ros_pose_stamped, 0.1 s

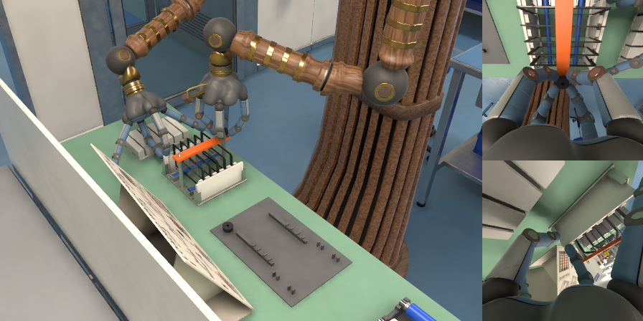R 585 -114 66, -11 64 -76, -13 75 65, 20, tips 0 -20 179, 146 0 157, 0 20 179, -146 0 157. L 427 -37 133, 0 0 -100, 82 -57 0, 26, tips 0 23 179, 23 0 178, 0 -22 179, -22 0 179. Base. Camera 945 1001 928, -38 -69 -62, -87 49 0
right_pose: {position: {x: 0.5847, y: -0.1137, z: 0.0662}, orientation: {x: 0.082, y: -0.934, z: -0.347, w: 0.027}}
right_gripper: {position: 0.0199}
right_thumb: {thumb_x: 0.0000, thumb_y: -0.0198, thumb_z: 0.1790}
right_index: {index_x: 0.1462, index_y: -0.0001, index_z: 0.1575}
right_middle: {middle_x: -0.0002, middle_y: 0.0196, middle_z: 0.1785}
right_ring: {ring_x: -0.1457, ring_y: 0.0000, ring_z: 0.1573}
left_pose: {position: {x: 0.4271, y: -0.0371, z: 0.1331}, orientation: {x: -0.885, y: -0.466, z: 0.000, w: 0.002}}
left_gripper: {position: 0.0260}
left_thumb: {thumb_x: 0.0000, thumb_y: 0.0234, thumb_z: 0.1786}
left_index: {index_x: 0.0231, index_y: 0.0002, index_z: 0.1784}
left_middle: {middle_x: 0.0001, middle_y: -0.0223, middle_z: 0.1786}
left_ring: {ring_x: -0.0224, ring_y: 0.0004, ring_z: 0.1787}
base: {forward: 0.0000, left: 0.0000, turn_left: 0.000}

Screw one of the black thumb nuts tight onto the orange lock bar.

right_pose: {position: {x: 0.5844, y: -0.1138, z: 0.0629}, orientation: {x: 0.082, y: -0.936, z: -0.342, w: 0.027}}
right_gripper: {position: 0.0049}
right_thumb: {thumb_x: 0.0000, thumb_y: -0.0196, thumb_z: 0.1789}
right_index: {index_x: 0.1456, index_y: -0.0001, index_z: 0.1579}
right_middle: {middle_x: -0.0003, middle_y: 0.0110, middle_z: 0.1751}
right_ring: {ring_x: -0.1458, ring_y: 0.0000, ring_z: 0.1572}
left_pose: {position: {x: 0.4273, y: -0.0371, z: 0.1327}, orientation: {x: -0.899, y: -0.438, z: -0.001, w: -0.001}}
left_gripper: {position: 0.0309}
left_thumb: {thumb_x: 0.0000, thumb_y: 0.0263, thumb_z: 0.1786}
left_index: {index_x: 0.0266, index_y: 0.0008, index_z: 0.1784}
left_middle: {middle_x: 0.0000, middle_y: -0.0254, middle_z: 0.1782}
left_ring: {ring_x: -0.0249, ring_y: 0.0003, ring_z: 0.1783}
